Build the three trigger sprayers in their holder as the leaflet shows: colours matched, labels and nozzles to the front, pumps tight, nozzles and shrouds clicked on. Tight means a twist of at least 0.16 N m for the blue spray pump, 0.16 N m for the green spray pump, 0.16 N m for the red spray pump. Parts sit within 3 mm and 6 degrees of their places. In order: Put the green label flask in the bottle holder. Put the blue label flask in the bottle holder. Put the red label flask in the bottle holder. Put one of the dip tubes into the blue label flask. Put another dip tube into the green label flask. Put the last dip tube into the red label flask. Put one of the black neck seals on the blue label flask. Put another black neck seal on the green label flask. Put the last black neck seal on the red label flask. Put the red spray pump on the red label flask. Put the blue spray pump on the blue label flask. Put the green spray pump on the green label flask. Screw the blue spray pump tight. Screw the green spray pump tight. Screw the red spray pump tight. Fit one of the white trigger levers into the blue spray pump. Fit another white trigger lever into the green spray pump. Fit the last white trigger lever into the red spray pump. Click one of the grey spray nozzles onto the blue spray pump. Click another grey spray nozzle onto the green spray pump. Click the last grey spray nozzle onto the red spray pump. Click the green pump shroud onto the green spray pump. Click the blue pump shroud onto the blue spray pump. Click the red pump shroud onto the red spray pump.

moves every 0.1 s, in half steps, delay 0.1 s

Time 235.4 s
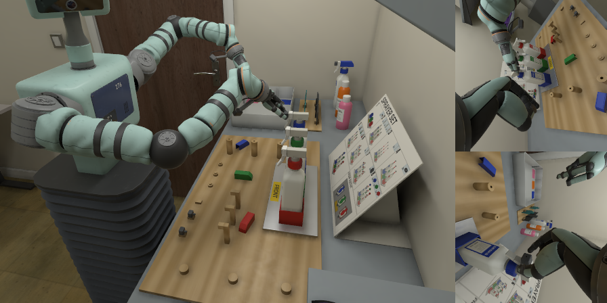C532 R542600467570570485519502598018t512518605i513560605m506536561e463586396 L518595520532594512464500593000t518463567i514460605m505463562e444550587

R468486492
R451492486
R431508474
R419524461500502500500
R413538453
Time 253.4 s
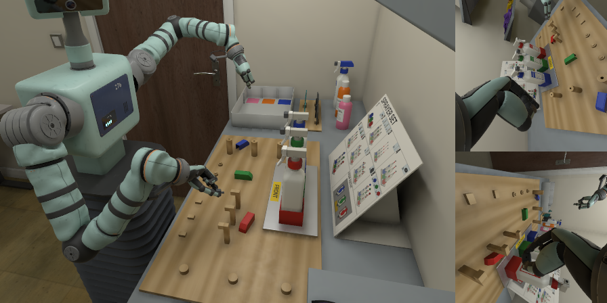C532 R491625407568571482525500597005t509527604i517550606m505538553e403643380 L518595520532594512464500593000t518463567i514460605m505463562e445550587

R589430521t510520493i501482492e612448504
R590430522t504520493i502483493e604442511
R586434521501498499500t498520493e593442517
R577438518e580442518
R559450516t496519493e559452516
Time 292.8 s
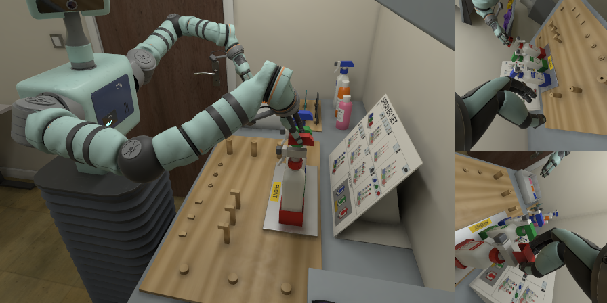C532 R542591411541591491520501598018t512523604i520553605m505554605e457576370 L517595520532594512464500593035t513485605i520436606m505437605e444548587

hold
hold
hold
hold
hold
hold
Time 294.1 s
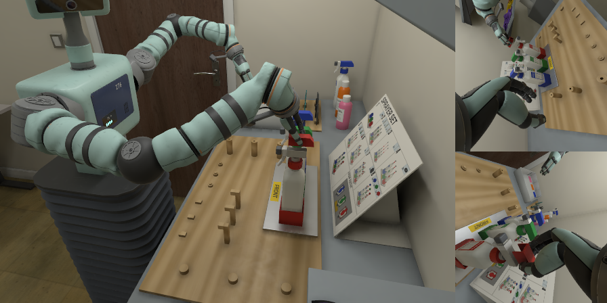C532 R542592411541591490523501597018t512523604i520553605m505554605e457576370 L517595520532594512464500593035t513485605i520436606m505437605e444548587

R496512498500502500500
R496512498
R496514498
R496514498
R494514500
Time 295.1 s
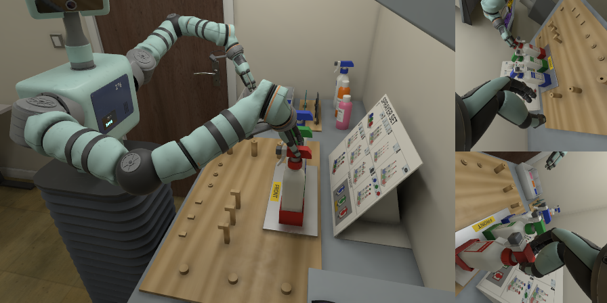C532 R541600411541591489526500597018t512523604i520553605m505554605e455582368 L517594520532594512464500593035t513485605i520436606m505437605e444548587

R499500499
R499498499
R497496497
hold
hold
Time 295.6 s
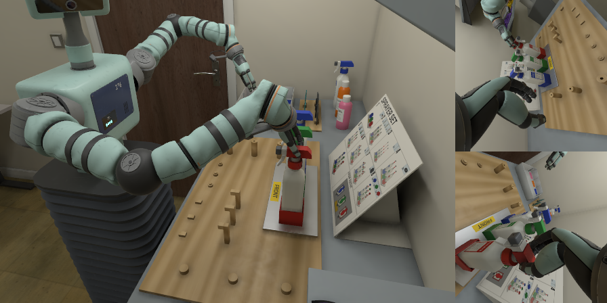C532 R541600411541591489526500597018t512523604i520553605m505554605e455582368 L517595519532594512464500593035t513485605i520436606m505437605e444548587

Rt502511498i499494499m500496499
Rt501504500i500498500m500499500
Rt500499500i500501500m500501500
Rm500501500
Rt500498499i500502499m500502499
Rt500498500i500502500m500502500
Rt500494500i500507500m500506500
Rt500489500i500512500m500511500
Rt500489500i500513500m500513500
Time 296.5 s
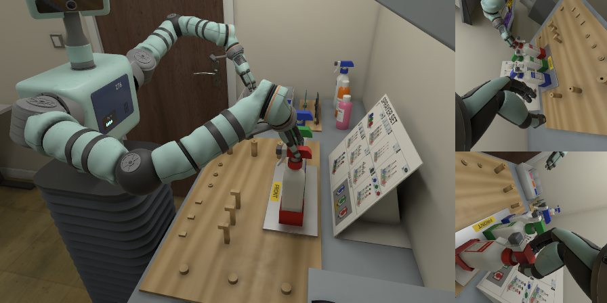C532 R541600411541591489526500597029t512518604i520559605m505559605e455582368 L517595519532594512464500593035t513485605i520436606m505437605e444548587

hold
Rt501496500
hold
Ri500501500
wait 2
R494490500
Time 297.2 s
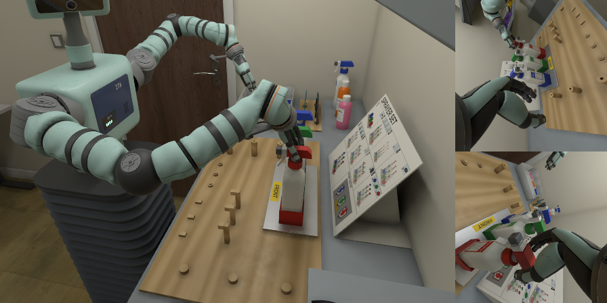C532 R541600411541591489526500597050t513508604i520570605m505570605e455582368 L517595519532594512464500593035t513485605i520436606m505437605e444548587

R487480501
R470468498500504500500
R452456493500506500500
R430454487501508501500
R407458481503510503500
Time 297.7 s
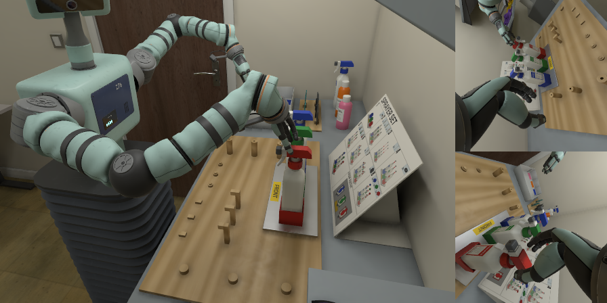C532 R536594411541591488528500596050t513508604i520571605m505570605e453580363 L517595520532594512464500593035t513485605i520436606m505437605e444548587

R393466475503510503500
R389472470500510503500
R395478473501510504500
R406484476501510504500
R430490481501510504500
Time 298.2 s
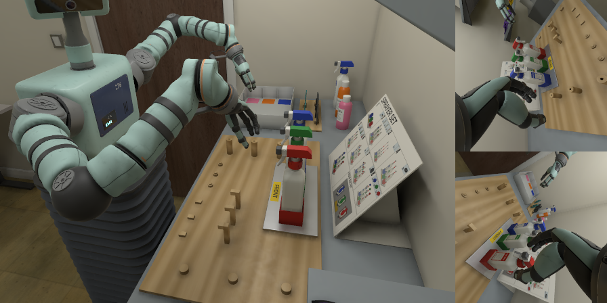C532 R506585404538591484539499592050t513508604i520571605m505570605e433574342 L517594519532594512464500593035t513485605i520436606m505437605e444548587

R455492488501508504500
R478494494
hold
hold
hold
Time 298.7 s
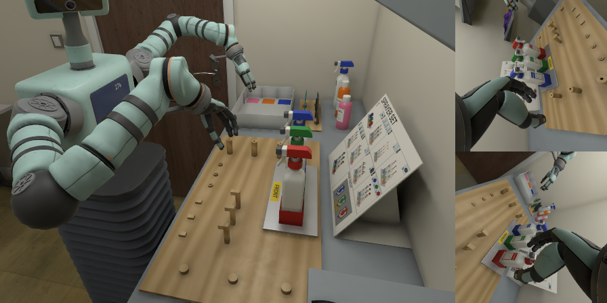C532 R498584402536592483543500590050t513508604i520571605m505570605e428572339 L517595519532594512464500593035t513485605i520436606m505437605e444548587

hold
hold
hold
hold
hold
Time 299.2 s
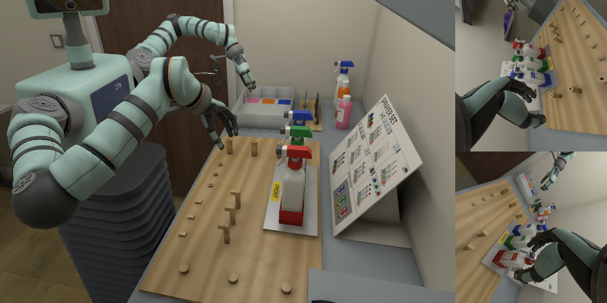C532 R498584402536592483543500590050t513508604i520571605m505570605e428572339 L517594519532594512464500593035t513485605i520436606m505437605e444548587

hold
hold
hold
hold
hold
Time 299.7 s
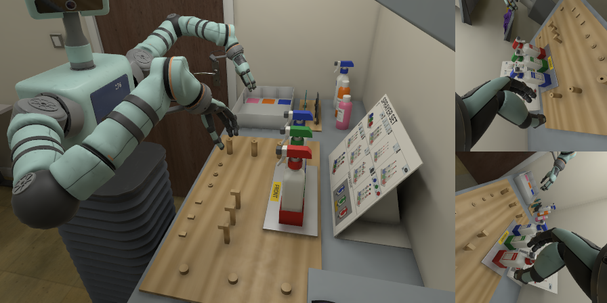C532 R498584402536592483543500590050t513508604i520571605m505570605e428572339 L517594519532594512464500593035t513485605i520436606m505437605e444548587

done
